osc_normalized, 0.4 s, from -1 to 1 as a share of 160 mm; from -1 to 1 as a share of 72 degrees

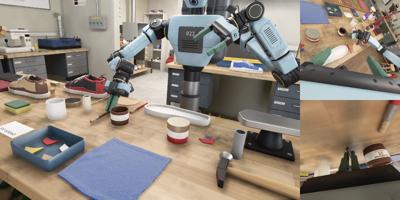R 564 -183 25, 61 4 -79, -6 100 1, 8. L 371 142 309, 39 -71 -59, -63 -67 39, 110. Camera 1188 357 359, -83 -45 -33, -49 87 3

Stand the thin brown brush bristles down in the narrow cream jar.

[-0.002, 0.001, 0.249, 0.000, 0.000, 0.000, 0.99, 0.000, 0.000, 0.000, 0.000, 0.000, 0.000, -1.00]
